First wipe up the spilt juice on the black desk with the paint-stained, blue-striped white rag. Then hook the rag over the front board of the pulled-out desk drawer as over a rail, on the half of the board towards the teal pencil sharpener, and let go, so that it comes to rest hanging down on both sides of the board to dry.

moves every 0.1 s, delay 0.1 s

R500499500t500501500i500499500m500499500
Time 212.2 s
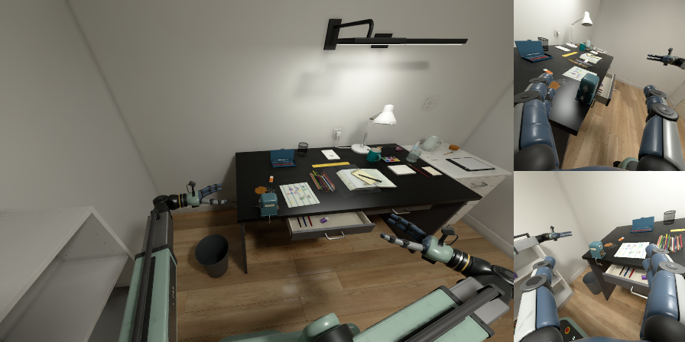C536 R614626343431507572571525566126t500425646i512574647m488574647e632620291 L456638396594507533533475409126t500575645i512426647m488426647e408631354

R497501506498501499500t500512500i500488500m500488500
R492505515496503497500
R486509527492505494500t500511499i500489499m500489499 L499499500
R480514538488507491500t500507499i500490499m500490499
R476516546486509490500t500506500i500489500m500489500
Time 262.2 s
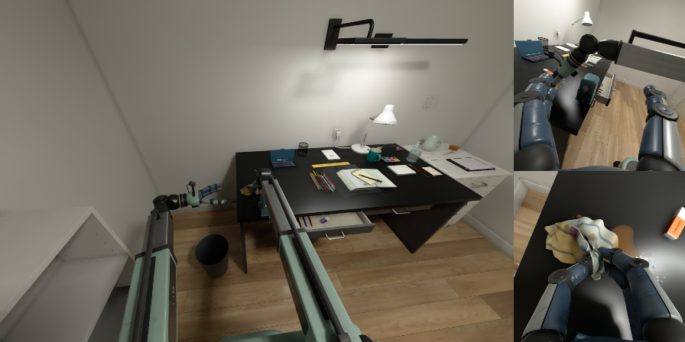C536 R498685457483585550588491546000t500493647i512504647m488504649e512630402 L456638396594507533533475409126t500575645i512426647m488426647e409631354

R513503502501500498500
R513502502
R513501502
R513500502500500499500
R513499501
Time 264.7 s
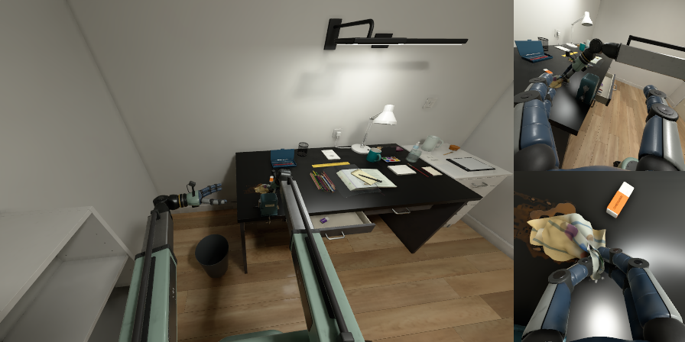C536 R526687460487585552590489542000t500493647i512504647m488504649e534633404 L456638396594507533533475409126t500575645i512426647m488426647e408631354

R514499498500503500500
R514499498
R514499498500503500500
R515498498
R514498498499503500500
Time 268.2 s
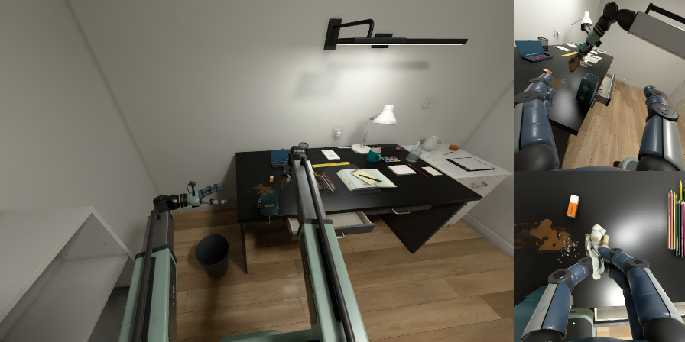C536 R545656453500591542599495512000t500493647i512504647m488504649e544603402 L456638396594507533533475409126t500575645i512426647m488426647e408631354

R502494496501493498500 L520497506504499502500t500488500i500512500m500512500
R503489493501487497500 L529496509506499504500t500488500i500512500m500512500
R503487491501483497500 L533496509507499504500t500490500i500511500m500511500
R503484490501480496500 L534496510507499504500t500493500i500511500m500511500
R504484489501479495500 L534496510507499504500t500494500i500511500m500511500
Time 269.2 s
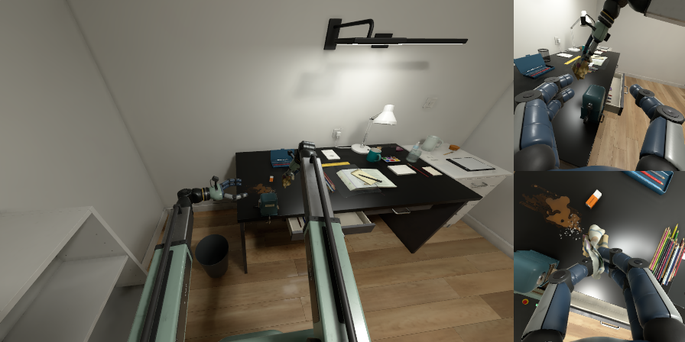C536 R547646446489590542581484556000t500493647i512504647m488504649e551595396 L480636404593511536537495407079t500553646i512456647m488456647e428627358

R504483489501478495500 L534496510507498504500t500491500i500512500m500512500
R503483489501477495500 L534496510507499505500t500491500i500511500m500511500
R503483489501477495500 L533496510507499505500t500492500i500505500m500505500
R503484489501478495500 L534496511507499504500t500489500i500504500m500504500
R504483490501478495500 L534496511507499504500t500488500
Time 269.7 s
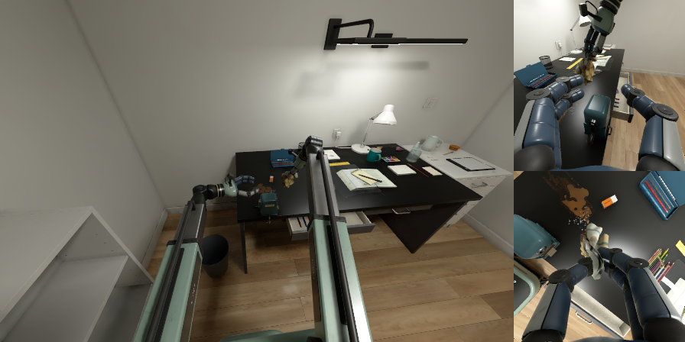C536 R548639441482590539556477579000t500493647i512504647m488504649e556589394 L495635409591513539538507408053t500540646i512470647m488470647e441625360

R503483489501478495500 L534496511507499504500t500497499i500505499m500505499
R503483489501478495500 L533496510507499504500t500490497i500510497m500510497
R503484489501478495500 L534496510507498504500t500497500i500500499m500500499
R504483489501478495500 L534496510507498504500t500497500i500497500m500497500
R503483490501478495500 L534496510507499504500t500501501
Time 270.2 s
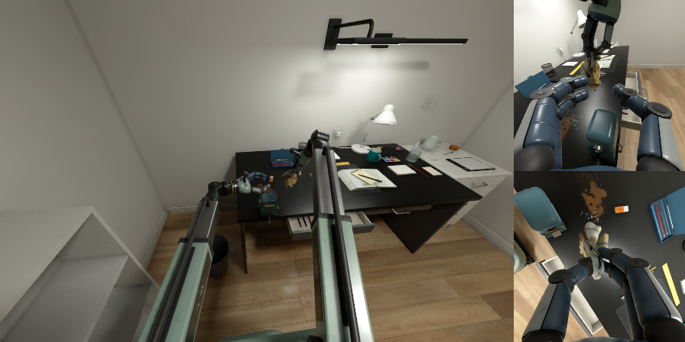C536 R550632437477591534526472593000t500493647i512504647m488504649e560583392 L510634414590514542539519410035t500528645i512476645m488476645e453623363

R503483490501478495500 L533496510507499504500i500497501m500497501
R503483490501478495500 L530496509507499504500
R503483489501477495500 L524497508506499503500
R503483489501477495500 L515497505
R502484489501478495500
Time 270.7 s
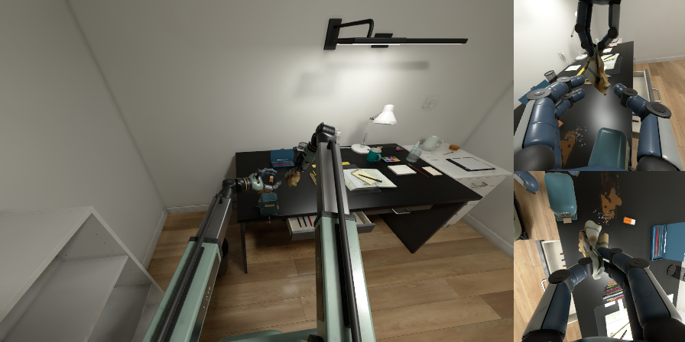C536 R551625432474593527491470595000t500493647i512504647m488505649e563576392 L523632418588515544539530413040t500529645i512472646m488472646e465622366

R502484490501480496500
R502486491501482496500
R502489493501486497500
R501492496501490498500
R500495497500495499500
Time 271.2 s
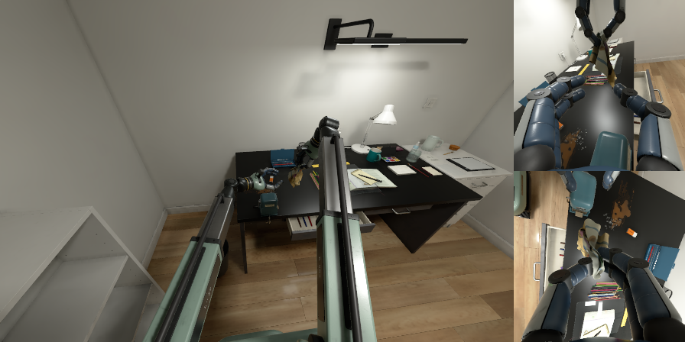C536 R552620428473594521464470588000t500493647i512504647m488505649e564571392 L524632419588515544539530413040t500529645i512472646m488472646e467622367

R500497499
hold
hold
hold
hold
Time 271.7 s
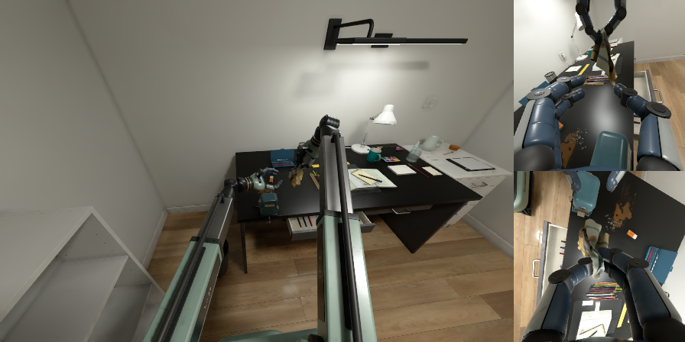C536 R552619428473594520462470587000t500493647i512504647m488505649e564570392 L524632419588515544539530413040t500529645i512472646m488472646e467622367

R499499500
L499498499
hold
hold
R499499499
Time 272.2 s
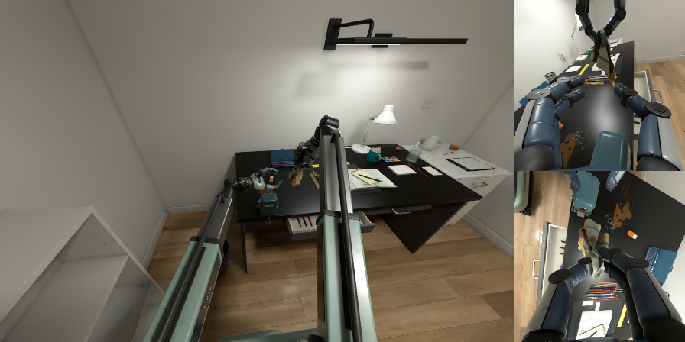C536 R552619428473594520462470587000t500493647i512504647m488505649e564570392 L524632419588515544539530413040t500529645i512472646m488472646e467622367

hold
hold
hold
hold
hold
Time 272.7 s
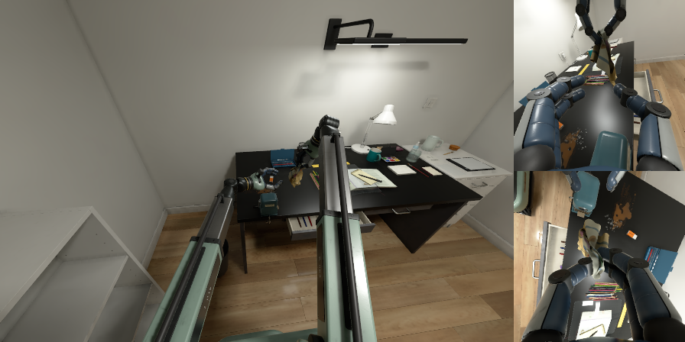C536 R552619428473594520462470587000t500493647i512504647m488505649e564570392 L524632419588515544539530413040t500529645i512472646m488472646e467622367

L506505499
L513512499
L520518498
L522519498
L523520498
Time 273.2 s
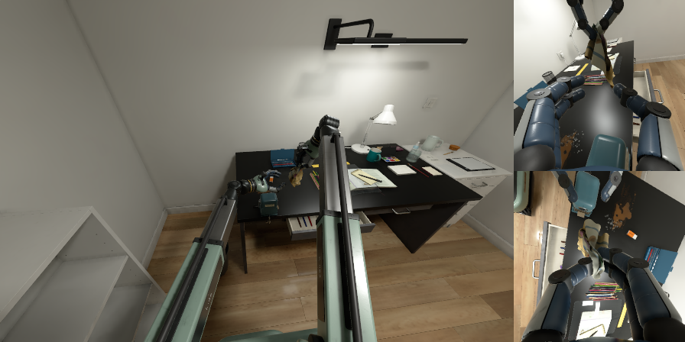C536 R552619428473594520462470587000t500493647i512504647m488505649e564570392 L528636418588515544539530413040t500529645i512472646m488472646e470624367

L522520498
L520518498
L516515498
L510509498
L505504499
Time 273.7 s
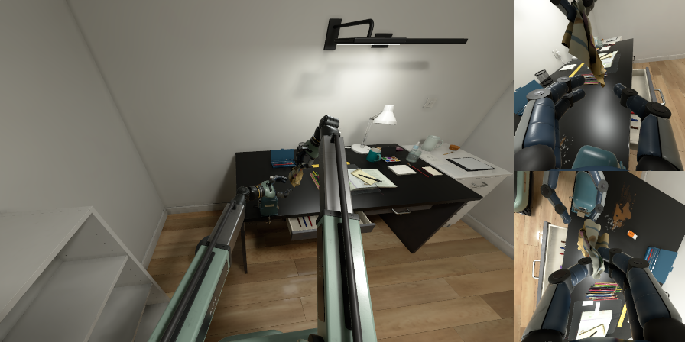C536 R552619428473594520462470587000t500493647i512504647m488505649e564570392 L537644418588515544539530413040t500529645i512472646m488472646e477631366

hold
hold
hold
L505500502
L512502506
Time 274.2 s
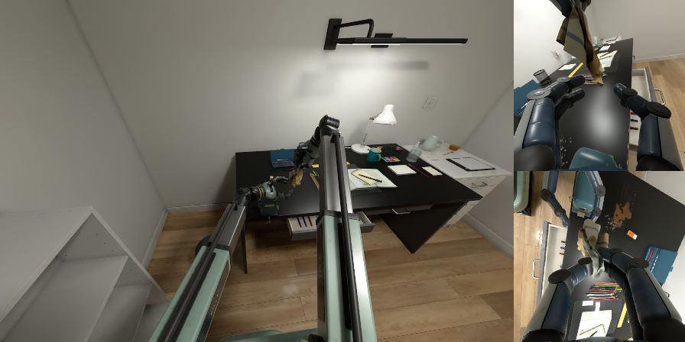C536 R552619428473594520462470587000t500493647i512504647m488505649e564570392 L538645418588515544539530413040t500529645i512472646m488472646e479632366

L517504508
L518504509
L518504508
L516503507
L510502505
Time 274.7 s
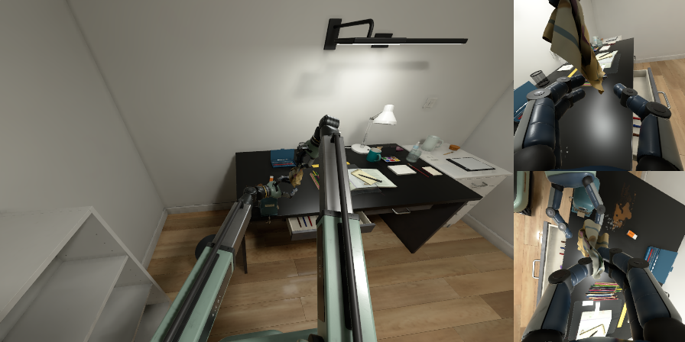C536 R552619428473594520462470587000t500493647i512504647m488505649e564570392 L545647421588515544539530413040t500529645i512472646m488472646e484634370

L505500502
hold
Lt500495500i500505500m500505500
hold
Lt500495500i500505500m500505500
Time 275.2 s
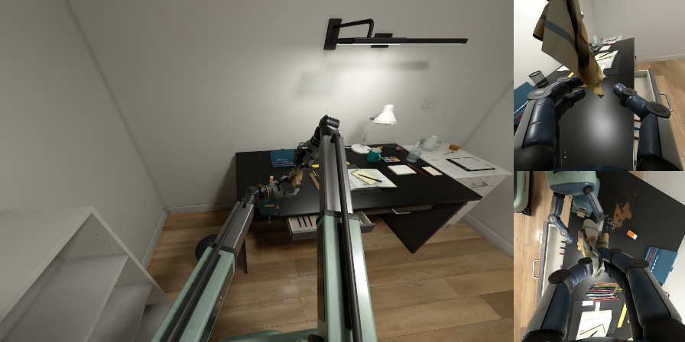C536 R552619428473594520462470587000t500493647i512504647m488505649e564570392 L547647422588515544539530413037t500527645i512473646m488473646e486635371

Lt500495500i500505500m500505500
Lt500495500i500505500m500505500
Lt500495500i500505500m500505500
Lt500495500i500505500m500505500
Lt500495500i500505500m500505500
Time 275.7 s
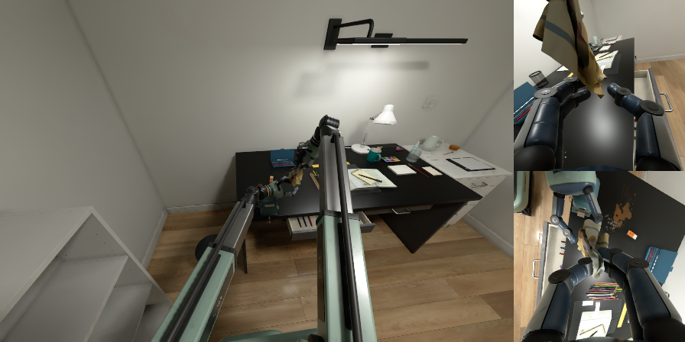C536 R552619428473594520462470587000t500493647i512504647m488505649e564570392 L547647422588515544539530413022t500519645i512481646m488481646e486635371

Lt500495500i500505500m500505500
Lt500495500i500505500m500505500
Lt500495500i500505500m500505500
Lt500495500i500505500m500505500
Lt500495500i500505500m500505500
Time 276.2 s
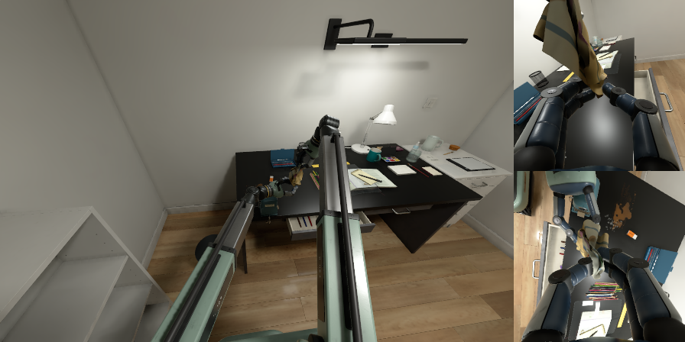C536 R552619428473594520462470587000t500493647i512504647m488505649e564570392 L547647422588515544539530413008t500512645i512488647m488488647e486635371

Lt500495500i500505500m500505500
Lt500495500i500505500m500505500
Lt500495500i500505500m500505500
Lt500495500i500505500m500505500
Lt500495500i500506500m500506500
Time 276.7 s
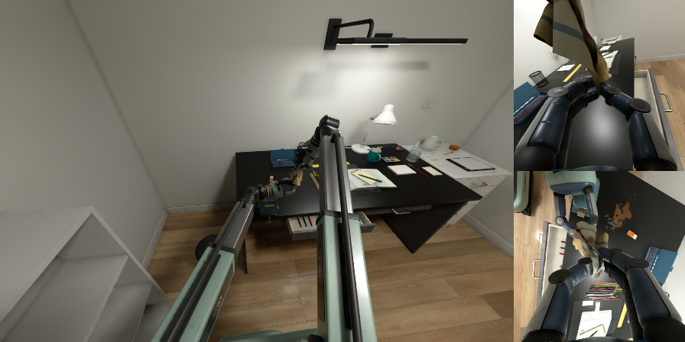C536 R552619428473594520462470587000t500493647i512504647m488505649e564570392 L547647422588515544539530413000t500506646i512494647m488493647e486635371

Lt500498499i500502499m500502499
Lt500493497i500506498m500506498
Lt500489495i500509496m500509496
Lt500487495i500510496m500510496
hold
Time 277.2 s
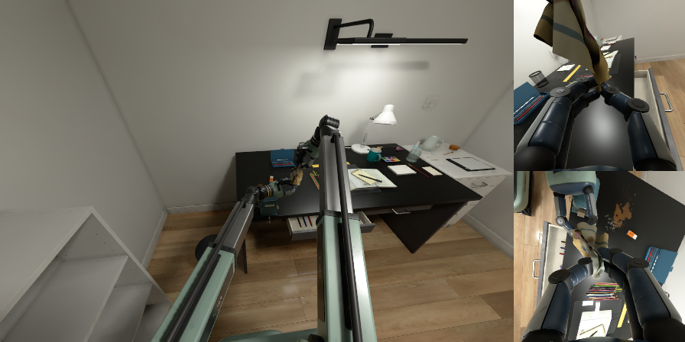C536 R552619428473594520462470587000t500493647i512504647m488505649e564570392 L547647422588515544539530413000t500506647i512495648m488494648e486635371

hold
Lt500488494
hold
hold
L494497500497499501500
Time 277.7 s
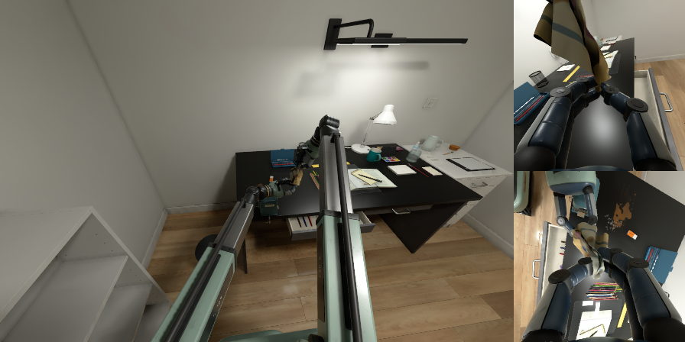C536 R552619428473594520462470587000t500493647i512504647m488505649e564570392 L547647422588515544539530413000t500505647i512494648m488494648e486635371

L488495499493497501500
L480493499487495501500
L475492498484494501500
L472490498482494502500
L471487498481494502500
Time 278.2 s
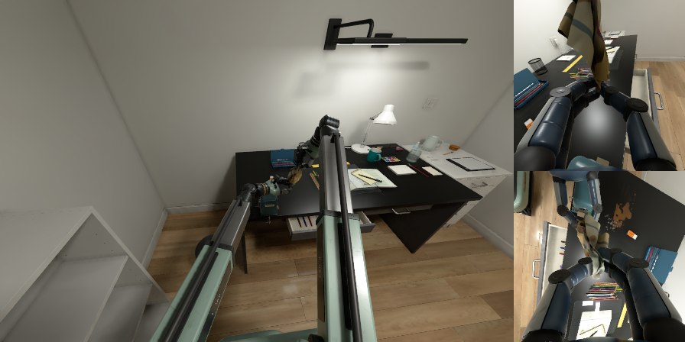C536 R552619428473594520462470587000t500493647i512504647m488505649e564570392 L540646422586523546543518412000t500505647i512494648m488494648e483630369

L475486498483494502500
L478484498486495502500
L481480498490495504500
L482476497493496505500
L484472496495497506500
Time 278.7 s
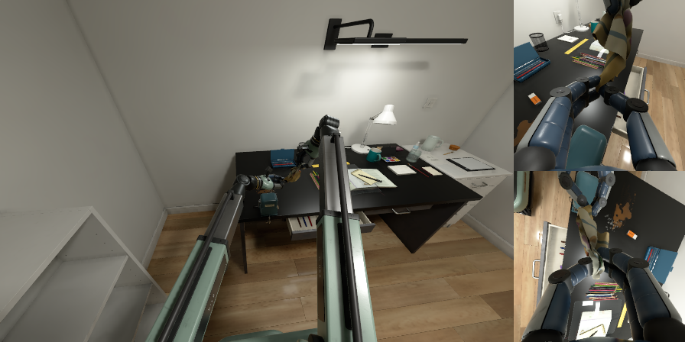C536 R552619428473594520462470587000t500493647i512504647m488505649e564570392 L530639421581536547550500413000t500505647i512494648m488494648e476618368

L486470496496497506500
L487469496497497506500
L488469496497497506500
L488472497497498506500
L490475497497498505500
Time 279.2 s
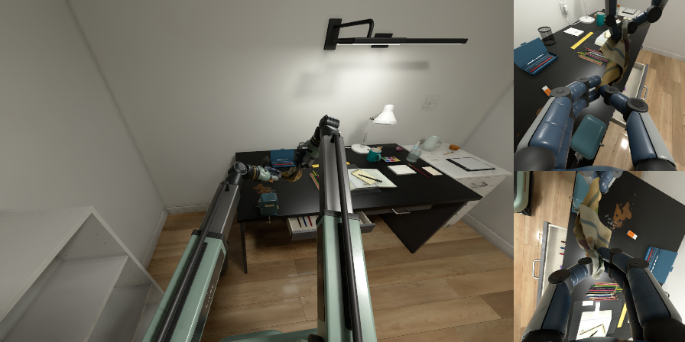C536 R552619428473594520462470587000t500493647i512504647m488505649e564570392 L524627419575546548554500416000t500505647i512494648m488494648e474603366

L493484498
hold
L499497499
hold
hold
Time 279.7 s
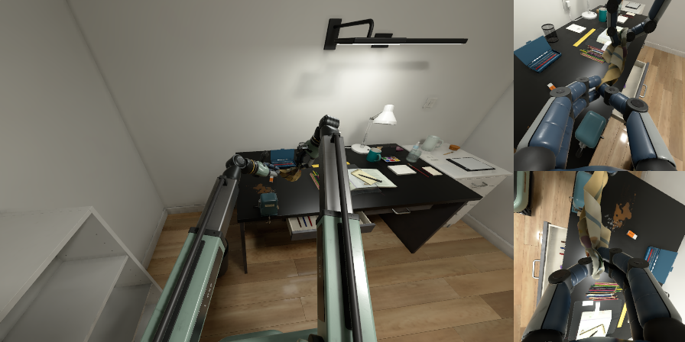C536 R552619428473594520462470587000t500493647i512504647m488505649e564570392 L522622419572550548555500417000t500505647i512494648m488495648e473596365

hold
hold
hold
hold
hold
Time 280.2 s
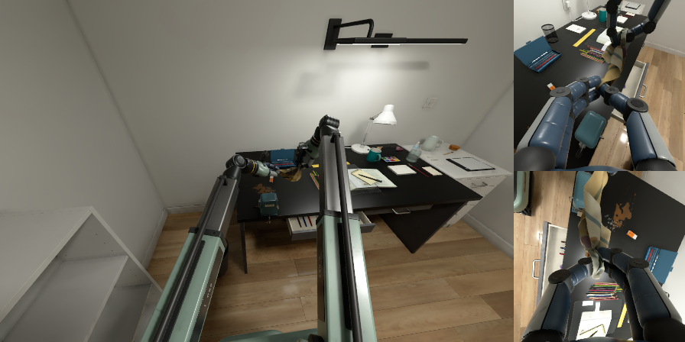C536 R552619428473594520462470587000t500493647i512504647m488505649e564570392 L522622419572550548555500417000t500505647i512494648m488495648e473596365

hold
hold
hold
hold
hold
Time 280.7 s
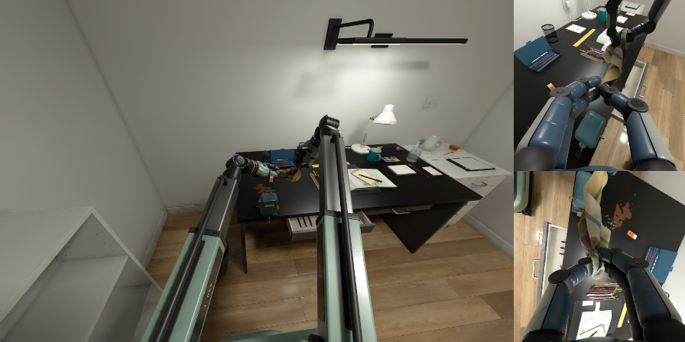C536 R552619428473594520462470587000t500493647i512504647m488505649e564570392 L522622419572550548555500417000t500505647i512494648m488495648e473596365

hold
hold
hold
hold
hold
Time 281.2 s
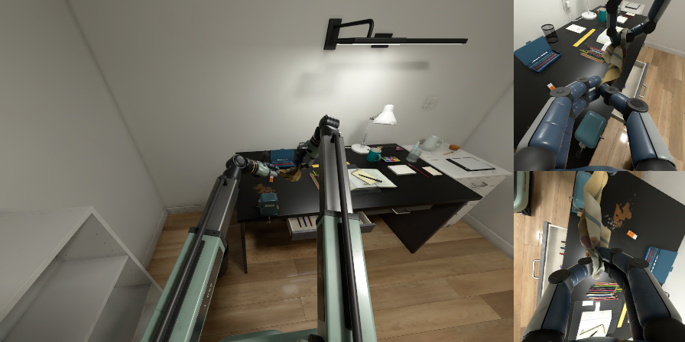C536 R552619428473594520462470587000t500493647i512504647m488505649e564570392 L522622419572550548555500417000t500505647i512494648m488495648e473596365

hold
hold
hold
hold
R502503500500500503500 L505496501500499500500
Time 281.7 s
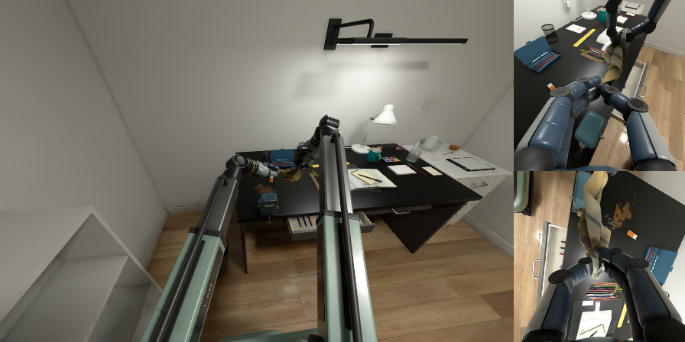C536 R552619428473594520462470587000t500493647i512504647m488505649e564570392 L522622419572550548555500417000t500505647i512494648m488495648e473596365

R505507500501501507500 L511494503
R509512499501501511500 L517490505499498501500
R510514499501502514500 L520489506499497501500
R511517499500502516500 L523486507499497501500
R512518499500502517500 L525486507500496501500
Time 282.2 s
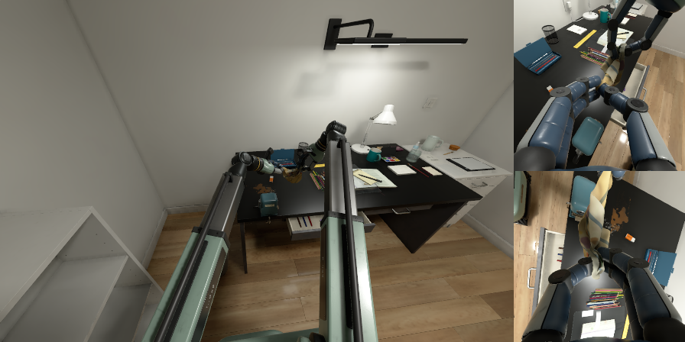C536 R555623428461590522467465588000t500493647i512504647m488505649e571575391 L528619421571551549557500418000t500505647i512494648m488495648e478593366

R512519499500502518500 L527485508500496501500
R512518499501503518500 L527486507500496501500
R511518499501503518500 L525486507499497501500
R511517499501503516500 L523487507499497501500
R510515499500502514500 L520488506
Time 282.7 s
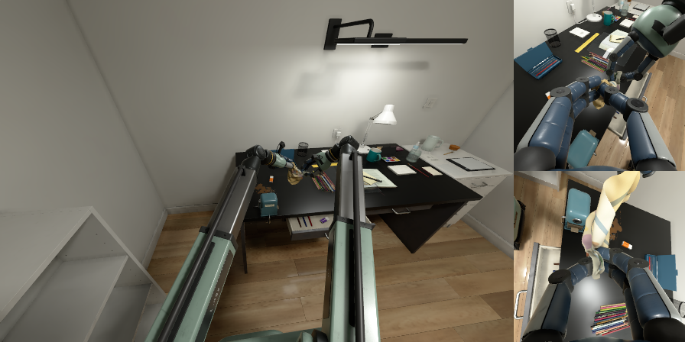C536 R559631428440576524481457588000t500493647i512504647m488505649e586588390 L539614424567553552561500421000t500505647i512494648m488495648e489588368

R508512499500502512500t500512495i500493497m500489495 L517490505500497500500
R505507499t500503497i500501499m500498497 L510493503
Rt500487499i500515500m500514498 L505496501
Rt500478499i500525500m500521498
Rt500475500m500522499
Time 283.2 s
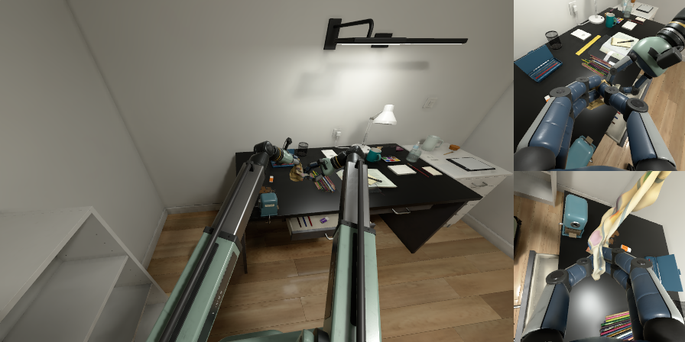C536 R562636427431568525489455589004t500489645i512510646m488509647e594597389 L544611426565553554564500423000t500505647i512494648m488495648e496584370

Rt500484500i500516500m500517500
Ri500507500
hold
R500499499
R504497498
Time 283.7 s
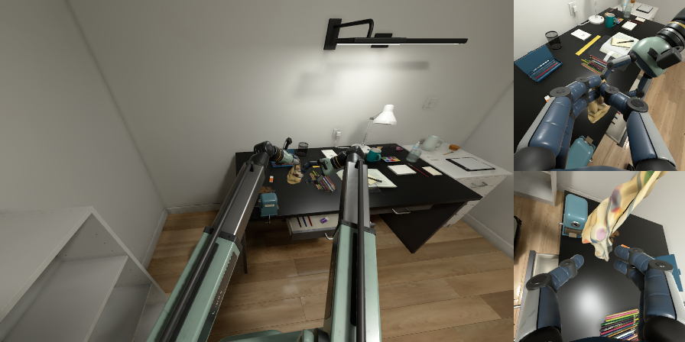C536 R562636427431568525489455589045t500468646i512530647m488530647e594597389 L544611426565553554564500423000t500505647i512494648m488495648e496584370

R509494496
R515490494
R518489493
R518489493
R515490494
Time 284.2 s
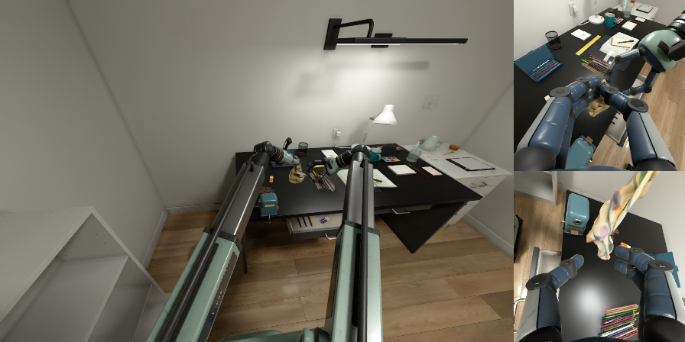C536 R567633426431568526489455589045t500468646i512530647m488530647e598595388 L544611426565553554564500423000t500505647i512494648m488495648e496584370

R510493496
hold
hold
hold
hold
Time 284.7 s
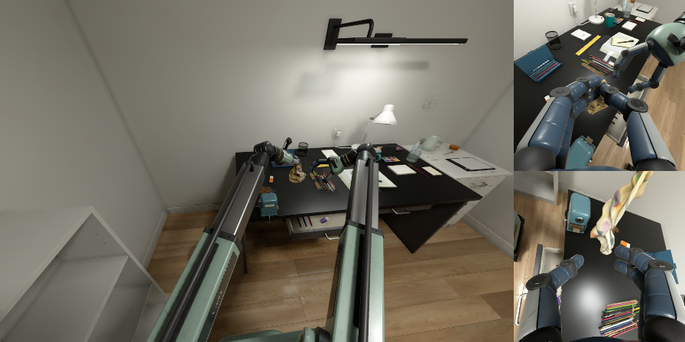C536 R571631424431568525489455589045t500468646i512530647m488530647e602593387 L544611426565553554564500423000t500505647i512494648m488495648e496584370

hold
hold
hold
hold
hold
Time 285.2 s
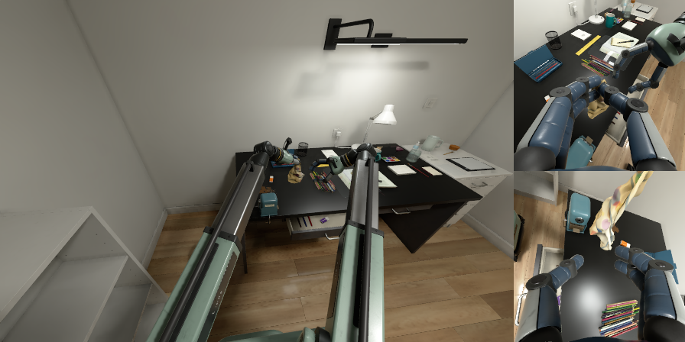C536 R571631424431568525489455589045t500468646i512530647m488530647e601593387 L544611426565553554564500423000t500505647i512494648m488495648e496584370

hold
hold
hold
hold
hold
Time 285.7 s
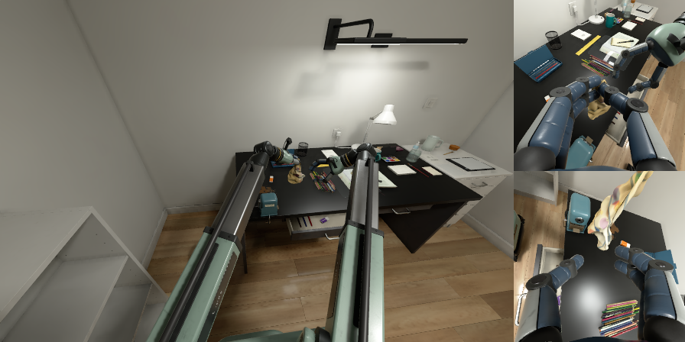C536 R571631424431568525489455589045t500468646i512530647m488530647e601593387 L544611426565553554564500423000t500505647i512494648m488495648e496584370

hold
hold
hold
hold
hold
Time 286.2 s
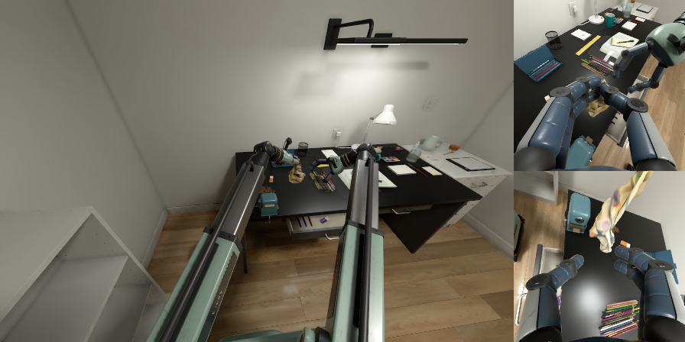C536 R570631424431568525489455589045t500468646i512530647m488530647e601593387 L544611426565553554564500423000t500505647i512494648m488495648e496584370

hold
hold
hold
hold
hold
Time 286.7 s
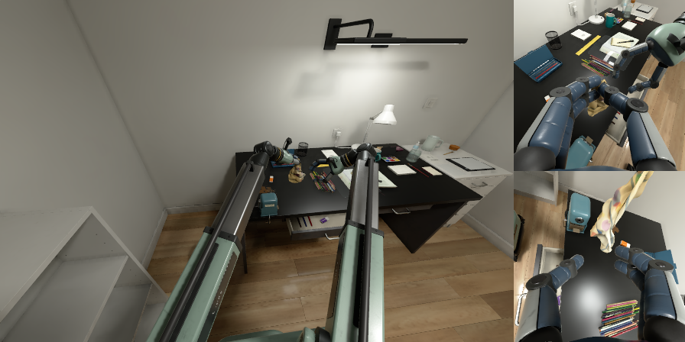C536 R571631424431568525489455589045t500468646i512530647m488530647e601593387 L544611426565553554564500423000t500505647i512494648m488495648e496584370

hold
hold
hold
hold
hold
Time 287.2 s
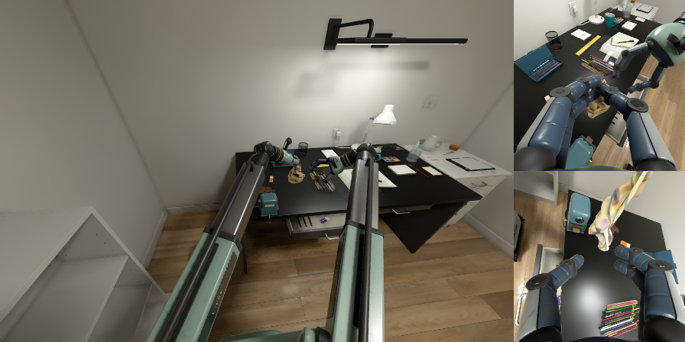C536 R570631424431568525489455589045t500468646i512530647m488530647e601593387 L544611426565553554564500423000t500505647i512494648m488495648e496584370

hold
hold
hold
hold
hold
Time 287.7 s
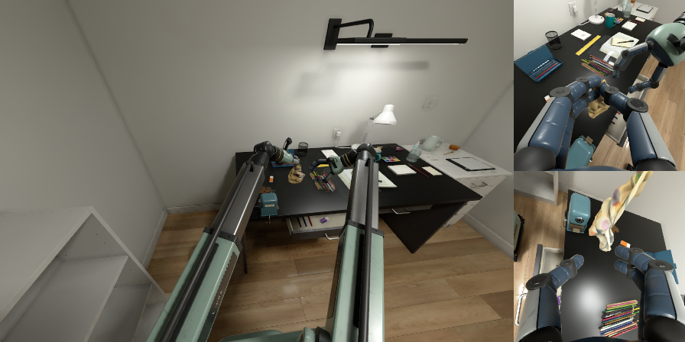C536 R570631424431568525489455589045t500468646i512530647m488530647e601593387 L544611426565553554564500423000t500505647i512494648m488495648e496584370

hold
R493502503498503502500
R488506506497506503500
R483509508495508504500
R483510508495508503500
